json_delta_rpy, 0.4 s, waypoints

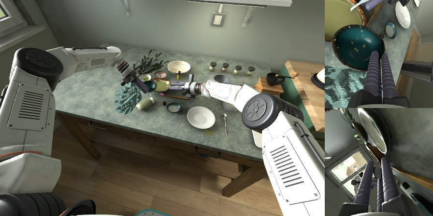R 819 140 42, 25 90 -36, 18 -41 -90, 24. L 711 274 79, -11 -72 -68, -54 -53 65, 10. Camera 134 23 650, 63 17 -76, 26 -96 0

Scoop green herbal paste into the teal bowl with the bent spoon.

{"right": {"position": {"x": 0.0, "y": -0.1, "z": 0.1}, "rotation": {"roll": 0.0, "pitch": 0.0, "yaw": -0.1}}, "left": {"position": {"x": -0.2, "y": 0.0, "z": 0.5}, "rotation": {"roll": 0.0, "pitch": -0.1, "yaw": 0.0}, "grip": 0.00}}
